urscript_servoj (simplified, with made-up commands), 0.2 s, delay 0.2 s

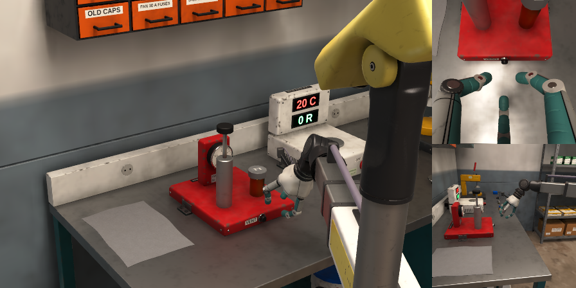R joints 33 91 119 21 -62 82, 735 -350 108, 56 1 -83, -41 -86 -29, 45, tips 0 -31 147, 26 15 146, -26 15 147. Torso joints 692. Camera -492 717 978, 75 -52 -40, -57 -82 1
servoj([0.5737, 0.091, 0.119, 0.3657, -1.0870, 1.4333])
rq_move(174)
set_thumb([0.000, -0.031, 0.147])
set_index([0.026, 0.015, 0.146])
set_middle([-0.026, 0.015, 0.147])
set_torso([0.692])

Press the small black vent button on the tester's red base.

halt
